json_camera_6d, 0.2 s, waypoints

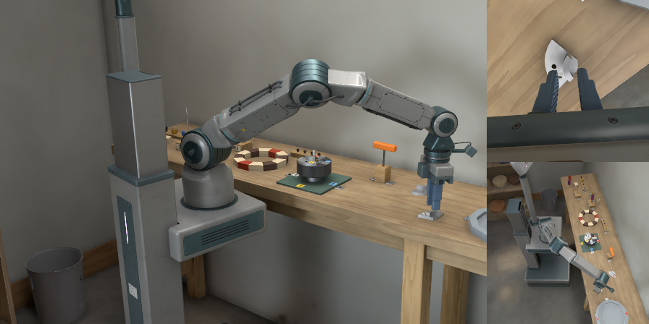R 505 109 1722, 2 95 32, 12 32 -94, 22. Base. Camera 720, -4 -95 -32
{"arm": {"position": [0.505, 0.109, 1.722], "rotation": [0.993, -0.056, 0.108, 0.120, 0.317, -0.941], "gripper": 0.022}, "base": [0.000, 0.000, 0.000]}

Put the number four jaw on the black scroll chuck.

{"arm": {"position": [0.509, 0.120, 1.727], "rotation": [0.992, -0.056, 0.112, 0.124, 0.317, -0.940], "gripper": 0.022}, "base": [0.000, 0.000, 0.000]}
